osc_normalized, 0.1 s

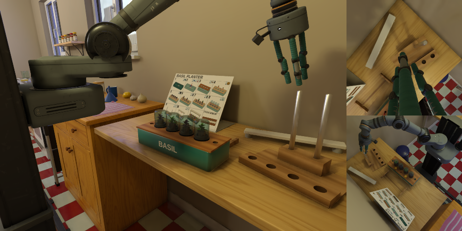R 614 -451 295, 29 -20 -94, -11 -98 17, 37. Base. Camera -111 -639 370, 66 69 -28, 72 -70 -2

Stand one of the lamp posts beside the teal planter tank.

[0.014, -0.015, -0.066, 0.000, 0.000, 0.000, 0.42, 0.000, 0.000, 0.000]
